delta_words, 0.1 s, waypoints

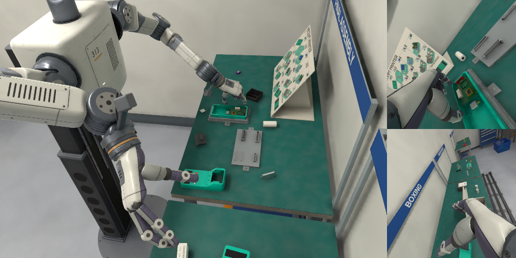R -62 459 299, 81 56 -15, -33 23 -92, 96, tips 15 -12 123, 21 106 124, 4 106 125, -13 107 122, -28 104 102. L 114 897 1134, 13 97 22, -96 8 25, 49, tips 15 -2 124, 15 -90 126, 6 -43 74, -10 -41 66, -22 -39 60. Camera 961, -6 68 73, 100 9 0

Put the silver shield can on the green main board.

R left 1 down 1 L left 16 away 4 tipnear 3 cw 4 tipright 4 close 12t500489487i500508487m500500500r500500500l501500499
